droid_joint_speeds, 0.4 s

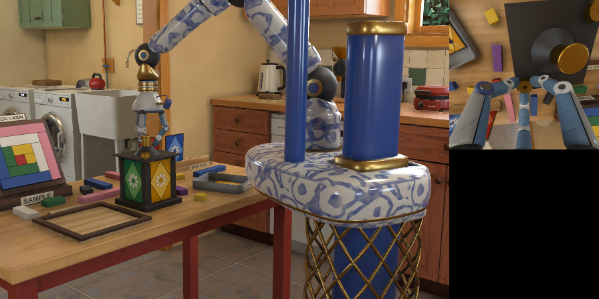R joints -44 33 9 98 0 50 -25, 347 384 163, -7 4 -100, 23 97 2, 19, tips 0 -17 146, 17 10 146, -14 9 146. Torso joints 573. Base. Camera -1143 913 441, 87 -46 -19, -46 -89 0

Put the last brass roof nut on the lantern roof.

[-0.32, -0.01, -0.45, 0.01, 0.36, 0.01, 1.82, 0.97, 0.000, 0.000, 0.000, 0.000, 0.000, 0.000, 0.000, 0.000, 0.000, 0.000, 0.000, 0.000, 0.000]
